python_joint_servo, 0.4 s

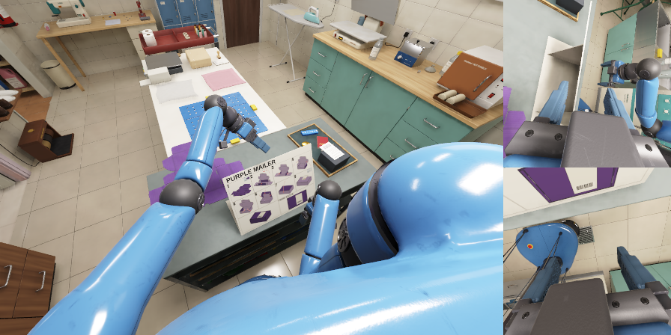R joints 44 -13 120 0 -107 -44, 275 -402 83, 0 0 -100, 0 -100 0, 94. L joints -34 60 44 46 -100 -36, 532 -273 337, -40 -58 -71, -86 -2 50, 60. Torso joints 806. Base. Camera 97 -31 864, 54 -25 -80, -42 -91 0
right.servo_j([0.761, -0.223, 2.093, -0.001, -1.870, -0.762])
right.gripper.move(0.094)
left.servo_j([-0.585, 1.039, 0.765, 0.799, -1.743, -0.623])
left.gripper.move(0.060)
torso.move(0.806)
base.move(0.000, 0.000, 0.000)

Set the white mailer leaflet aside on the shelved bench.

right.servo_j([0.761, -0.222, 2.104, 0.000, -1.881, -0.762])
left.servo_j([-0.585, 1.041, 0.773, 0.800, -1.750, -0.616])
torso.move(0.763)
